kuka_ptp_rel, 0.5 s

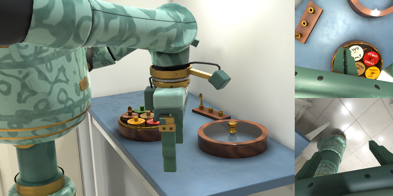R joints 80 59 -97 114 -130 92 -151, 386 -277 224, 0 0 -100, 0 -100 0, 110. L joints -5 20 25 114 78 -133 12, 324 427 143, 18 -6 -98, -42 -91 -2, 4. Torso joints 519. Base. Camera 478 -1023 550, -17 94 -29, 99 16 -5

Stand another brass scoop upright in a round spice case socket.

L: PTP_REL {A1 -14.05, A2 -7.26, A3 -5.24, A4 18.87, A5 -0.98, A6 -2.27, A7 0.55}
L: GRIP(0.0)
